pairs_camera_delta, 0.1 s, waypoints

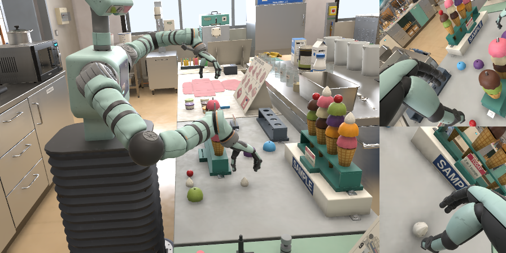R 189 142 1096, 6 93 35, 100 -7 1, 58, tips 13 4 104, 18 75 105, 3 74 105. L 87 -228 1448, -2 98 17, -92 -9 39, 59, tips 13 -4 105, 18 -74 105, 4 -75 106. Base. Camera 1398, -6 -93 -35

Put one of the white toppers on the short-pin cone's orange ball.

R: position x=+0 y=+12 z=+4 rotation rx=-0.2 ry=-0.2 rz=-0.5 grip=+1 thumb thumb_x=+0 thumb_y=+0 thumb_z=+0 index index_x=+0 index_y=+0 index_z=+0 middle middle_x=+0 middle_y=+0 middle_z=+0 | L: position x=+0 y=+0 z=+0 grip=-1 thumb thumb_x=+0 thumb_y=+0 thumb_z=+0 index index_x=+0 index_y=+0 index_z=+0 middle middle_x=-1 middle_y=+0 middle_z=+0 | base forward=+0 left=+0 turn_left=+0.0
